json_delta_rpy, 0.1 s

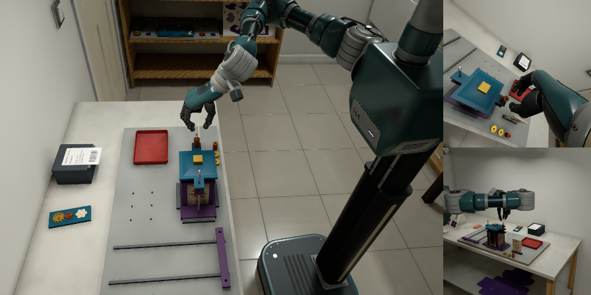R 490 -170 261, -1 1 -100, 99 -11 -1, 22, tips 15 28 125, 24 66 126, 6 65 125, -10 40 66, -21 39 60. Base. Camera 609 552 916, -18 -68 -71, -98 20 6

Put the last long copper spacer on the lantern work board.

{"arm": {"position": {"x": 0.6, "y": 0.1, "z": -12.9}, "grip": 0.24}}
